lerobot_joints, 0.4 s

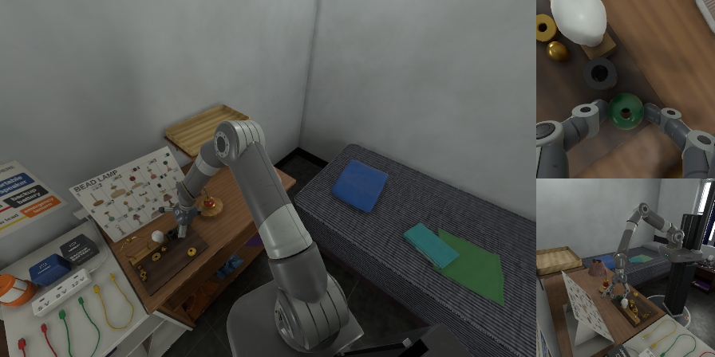R joints 0 55 25 97 -10 23 26, 620 283 801, 9 36 -93, 97 -26 0, 38, tips 0 -31 176, 30 116 165, 0 29 178, -30 116 164. Torso joints 781. Base. Camera 12 122 1650, 62 -29 -73, -43 -90 0
{"j1.pos": 0.3, "j2.pos": 55.3, "j3.pos": 25.5, "j4.pos": 97.3, "j5.pos": -10.2, "j6.pos": 22.8, "j7.pos": 26.2, "grip.pos": 25, "thumb_x.pos": 0.0, "thumb_y.pos": -31.4, "thumb_z.pos": 175.9, "index_x.pos": 30.3, "index_y.pos": 115.9, "index_z.pos": 164.5, "middle_x.pos": 0.0, "middle_y.pos": 29.5, "middle_z.pos": 177.7, "ring_x.pos": -30.3, "ring_y.pos": 116.3, "ring_z.pos": 164.1, "t1.pos": 780.5, "forward.pos": 0.0, "left.pos": 0.0, "turn_left.pos": 0.0}

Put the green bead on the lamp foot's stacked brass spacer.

{"j1.pos": 1.4, "j2.pos": 48.7, "j3.pos": 27.0, "j4.pos": 99.1, "j5.pos": -9.8, "j6.pos": 28.0, "j7.pos": 25.4, "grip.pos": 15, "thumb_x.pos": 0.0, "thumb_y.pos": -20.8, "thumb_z.pos": 173.0, "index_x.pos": 30.3, "index_y.pos": 105.0, "index_z.pos": 172.3, "middle_x.pos": 0.0, "middle_y.pos": 14.6, "middle_z.pos": 173.8, "ring_x.pos": -30.3, "ring_y.pos": 104.3, "ring_z.pos": 171.9, "t1.pos": 780.6, "forward.pos": 0.1, "left.pos": 0.0, "turn_left.pos": 0.0}
